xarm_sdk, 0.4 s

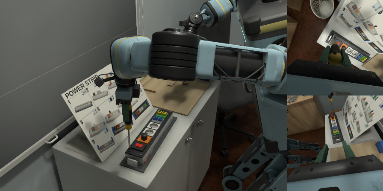R 359 -271 249, 21 76 -62, 96 -27 0, 46. L 500 175 219, 2 0 -100, 10 -100 0, 33. Base. Camera 270 922 753, 19 -84 -51, -98 -21 -2
right.set_servo_cartesian([358.9, -271.4, 249.4, 179.8, -52.0, 74.6])
right.set_gripper_position(355)
left.set_servo_cartesian([499.9, 175.3, 218.7, 179.8, -0.9, 5.6])
left.set_gripper_position(257)
base.move(0.0, 0.0, 0.0)

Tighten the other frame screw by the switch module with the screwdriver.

right.set_servo_cartesian([358.9, -271.1, 249.5, 179.7, -52.0, 74.7])
left.set_servo_cartesian([500.1, 175.5, 217.2, 179.8, -0.7, 48.6])
left.set_gripper_position(0)
